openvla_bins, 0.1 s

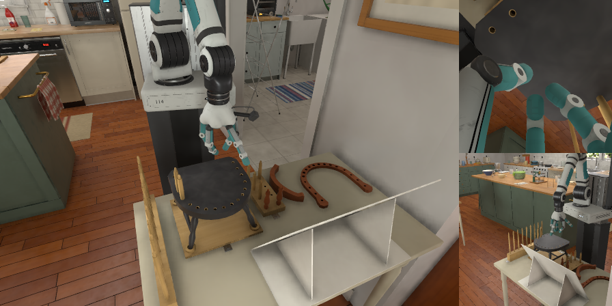R -31 -17 752, -1 82 57, -93 21 -31, 20, tips 0 -18 146, 112 -37 129, 11 14 147, -11 15 147, -112 -36 130. Base. Camera 662, 0 -82 -58

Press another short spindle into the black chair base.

141 130 142 128 128 128 33 128 128 128 128 128 128 128 128 128 128 128 128 128 128 128 128 128 128
